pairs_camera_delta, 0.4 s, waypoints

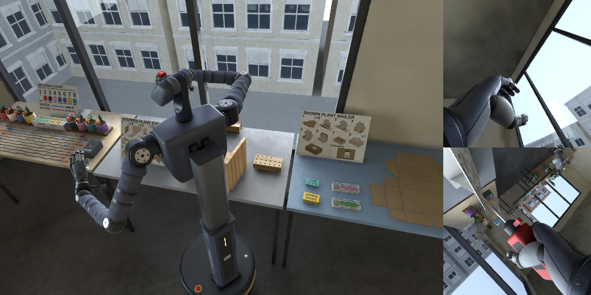R -379 -405 1796, -67 -38 64, -65 71 -27, 0, tips 24 34 125, 21 48 113, 5 33 94, -8 31 94, -26 43 104. L -725 45 1557, -19 -65 73, 8 74 67, 52, tips 15 -13 124, 21 -80 125, 4 -81 125, -13 -81 121, -27 -83 109. Base. Camera 2225, -8 -74 -67

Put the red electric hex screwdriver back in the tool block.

R: position x=+95 y=-54 z=+29 rotation rx=+1.2 ry=+12.7 rz=+11.2 thumb thumb_x=-3 thumb_y=+20 thumb_z=-5 index index_x=-1 index_y=-15 index_z=-9 middle middle_x=+1 middle_y=-7 middle_z=-17 ring ring_x=+2 ring_y=-6 ring_z=-9 little little_x=+10 little_y=-7 little_z=-5 | L: position x=+0 y=+0 z=+0 grip=-1 thumb thumb_x=+1 thumb_y=+0 thumb_z=+0 index index_x=+0 index_y=+0 index_z=+0 middle middle_x=+0 middle_y=-1 middle_z=+0 ring ring_x=+0 ring_y=+0 ring_z=+0 | base forward=+0 left=+0 turn_left=+0.0
